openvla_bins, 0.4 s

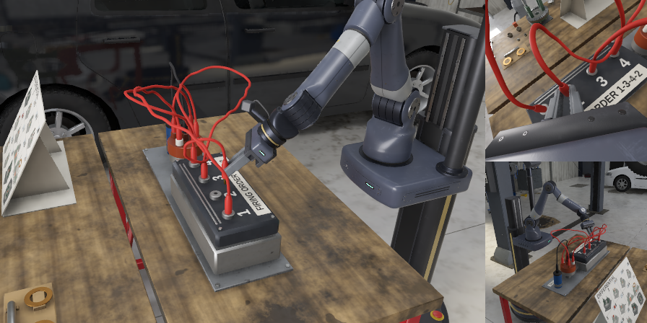R -32 17 1141, -73 59 36, 3 -49 87, 14. Base. Camera 779, 3 -87 -49

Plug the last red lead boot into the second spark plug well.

113 131 130 128 128 128 1 128 128 128
